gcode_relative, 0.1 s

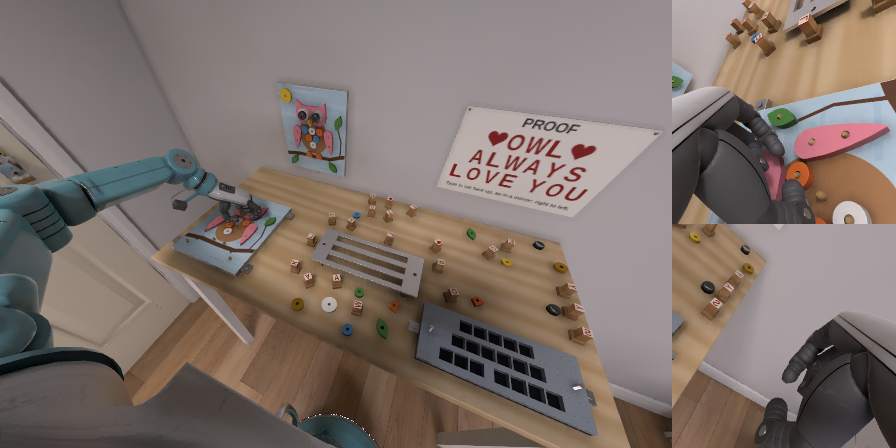R 329 -473 166, 0 0 -100, 99 -17 0, 9, tips 18 29 106, 18 64 108, 7 43 74. L 499 477 34, 0 0 -100, -62 78 0, 15, tips 17 -25 107, 17 -68 108, 6 -43 70. Base. Head 23 46. Camera 160 31 520, 64 27 -72, 39 -92 0

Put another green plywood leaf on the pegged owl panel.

T1 G91 G1 X0.0 Y0.0 Z0.0 A0.0 B0.0 C0.0 S9.4
T2 G91 G1 X0.0 Y0.0 Z0.0 A0.0 B0.0 C0.0 S15.3
T2 M100 (middle) 0.0 0.3 1.7
